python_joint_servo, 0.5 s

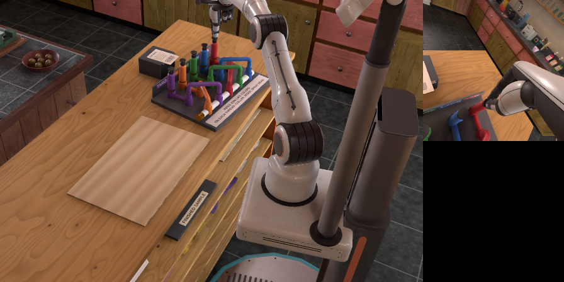R joints 62 54 48 -19 46 -1, 470 -755 171, 1 -2 -100, 36 -93 2, 0, tips 21 54 178, 24 71 178, 9 62 96, -14 59 85, -31 57 78. Torso joints 575. Base. Camera 84 1125 1234, 15 -74 -65, -97 -23 5
arm.servo_j([1.076, 0.949, 0.839, -0.337, 0.807, -0.014])
arm.gripper.move(0.000)
arm.move_thumb(0.021, 0.054, 0.178)
arm.move_index(0.024, 0.071, 0.178)
arm.move_middle(0.009, 0.062, 0.096)
arm.move_ring(-0.014, 0.059, 0.085)
arm.move_little(-0.031, 0.057, 0.078)
torso.move(0.575)
base.move(0.000, 0.000, 0.000)

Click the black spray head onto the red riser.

arm.servo_j([1.076, 0.958, 0.857, -0.337, 0.785, -0.002])
arm.move_thumb(0.022, 0.067, 0.175)
arm.move_index(0.025, 0.066, 0.176)
arm.move_middle(0.009, 0.062, 0.100)
arm.move_ring(-0.014, 0.058, 0.089)
arm.move_little(-0.030, 0.056, 0.081)
torso.move(0.574)
